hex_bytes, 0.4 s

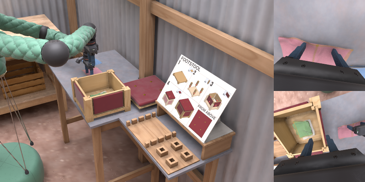R -274 851 1693, 0 100 -1, -45 1 89, 44. L -339 1082 1956, 0 100 0, -48 0 88, 87. Base. Camera 1103, 0 53 85, 100 -1 0

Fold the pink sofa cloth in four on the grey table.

8098017FA8008008009A26AE7EB7A78047F980261C800800800
